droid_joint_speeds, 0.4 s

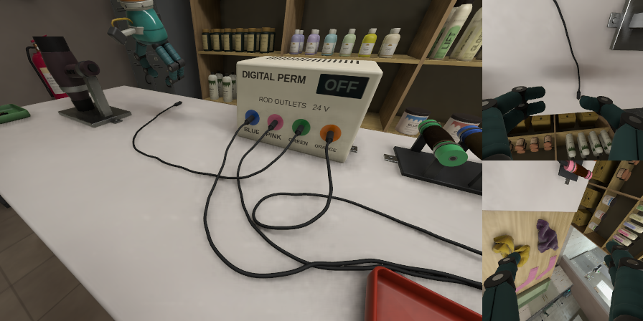R joints 1 125 22 132 -104 58 -139, 452 -339 280, 70 -15 -70, 67 49 56, 126, tips 0 -75 146, 12 74 147, -12 74 147. L joints 83 109 -89 107 89 -62 -57, 397 549 101, 19 18 -97, -24 96 13, 46, tips 0 32 129, 12 -31 131, -12 -31 130. Torso joints 475. Base. Head 43 35. Camera 172 60 194, 60 56 -58, 68 -73 0

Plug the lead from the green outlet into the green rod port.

[0.00, 0.00, 0.00, 0.00, 0.00, 0.00, 0.00, 0.00, 0.000, 0.000, 0.000, 0.000, 0.000, 0.000, 0.000, 0.000, 0.000, -0.16, -0.50, -0.02, -1.09, 0.42, 0.01, -0.56, 0.64, 0.000, 0.000, 0.000, 0.000, 0.000, 0.000, 0.000, 0.000, 0.000, 0.000, 0.000, 0.000, 0.000, 0.00, 0.00]
